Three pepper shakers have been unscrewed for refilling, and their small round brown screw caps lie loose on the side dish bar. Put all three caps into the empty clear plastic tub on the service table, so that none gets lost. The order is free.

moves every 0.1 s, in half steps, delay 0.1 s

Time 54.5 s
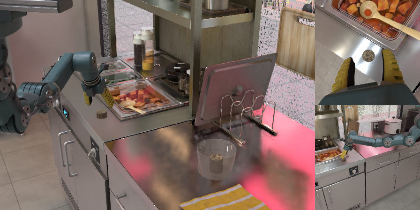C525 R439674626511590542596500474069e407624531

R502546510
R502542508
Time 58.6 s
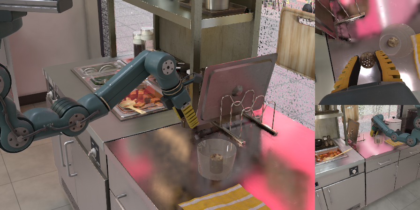C525 R524653546538590522549501413040e439626503

R571512431500514498500
R556522442500514498500
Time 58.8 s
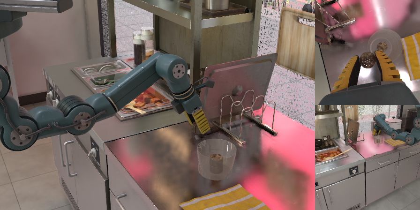C525 R533653538538590519544500410040e444624502

R540530460500512498500
R521528481500508498500
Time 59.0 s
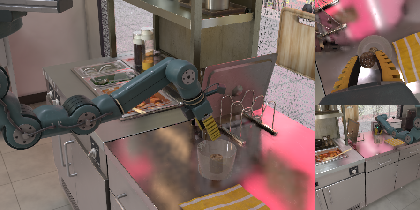C525 R540656530540590517538500407040e448623499

R508520492
R500510498
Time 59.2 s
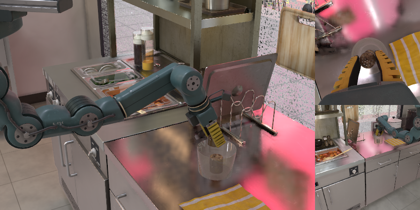C525 R542659528541590516536500407040e448624499

hold
hold
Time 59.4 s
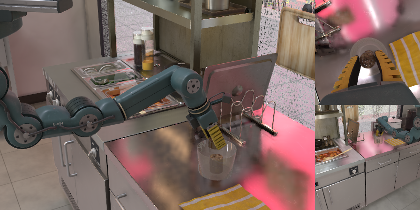C525 R542660528541590516536500407040e448624499

hold
R504512502
